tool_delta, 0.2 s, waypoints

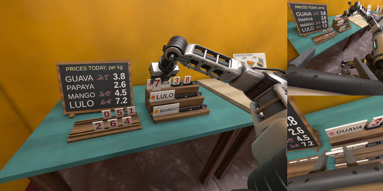R 67 196 501, -16 77 62, 97 1 25, 43. L -409 61 -32, 55 48 69, 79 -4 -61, 110. Head -33 29. Camera 416, 0 49 87, 100 0 0

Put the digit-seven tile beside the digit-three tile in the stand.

R518596508499500500490 L500500500500500500500
